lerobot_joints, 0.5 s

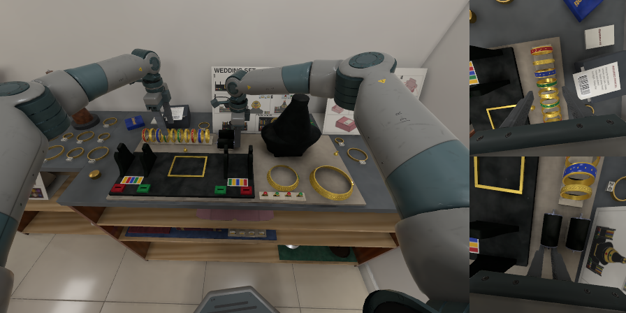R joints 98 16 -111 75 -77 74 -27, 706 -84 43, 0 0 -100, 99 -14 0, 18. L joints 94 22 -96 55 -85 88 -65, 786 214 95, 0 0 -100, 99 -14 0, 75. Torso joints 674. Base. Head -6 46. Camera 138 -9 550, 69 -8 -72, -11 -99 0
{"right_j1.pos": 98.4, "right_j2.pos": 16.5, "right_j3.pos": -111.1, "right_j4.pos": 74.7, "right_j5.pos": -77.0, "right_j6.pos": 74.4, "right_j7.pos": -27.1, "right_grip.pos": 14, "left_j1.pos": 93.8, "left_j2.pos": 21.8, "left_j3.pos": -95.6, "left_j4.pos": 54.7, "left_j5.pos": -84.8, "left_j6.pos": 88.5, "left_j7.pos": -65.1, "left_grip.pos": 59, "t1.pos": 673.5, "forward.pos": 0.0, "left.pos": 0.0, "turn_left.pos": 0.0, "pan.pos": -6.2, "tilt.pos": 45.8}

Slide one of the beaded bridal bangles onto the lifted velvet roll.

{"right_j1.pos": 97.9, "right_j2.pos": 16.7, "right_j3.pos": -111.0, "right_j4.pos": 74.6, "right_j5.pos": -77.2, "right_j6.pos": 73.8, "right_j7.pos": -27.3, "right_grip.pos": 0, "left_j1.pos": 90.2, "left_j2.pos": 21.3, "left_j3.pos": -96.2, "left_j4.pos": 54.8, "left_j5.pos": -86.3, "left_j6.pos": 84.8, "left_j7.pos": -64.5, "left_grip.pos": 59, "t1.pos": 673.6, "forward.pos": 0.0, "left.pos": -0.2, "turn_left.pos": 0.0, "pan.pos": -6.2, "tilt.pos": 45.8}
